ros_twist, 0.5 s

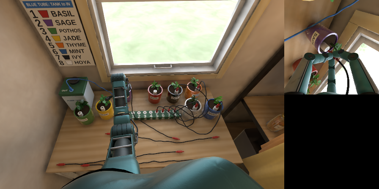R 612 -334 163, 60 -46 -65, 49 -43 76, 2, tips 0 -5 145, 10 6 150, -10 6 150. Base. Head -40 52. Camera 88 -49 834, 47 -40 -78, -65 -76 0

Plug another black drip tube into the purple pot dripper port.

twist: {linear: {x: 0.000, y: 0.000, z: -0.018}, angular: {x: 0.01, y: 0.01, z: 0.01}}
gripper: {position: 0.023}
thumb: {thumb_x: 0.000, thumb_y: 0.000, thumb_z: 0.000}
index: {index_x: 0.000, index_y: 0.000, index_z: 0.000}
middle: {middle_x: 0.000, middle_y: 0.000, middle_z: 0.000}
cmd_vel: {linear: {x: 0.000, y: 0.000}, angular: {z: 0.000}}
head: {pan: 0.00, tilt: 0.00}
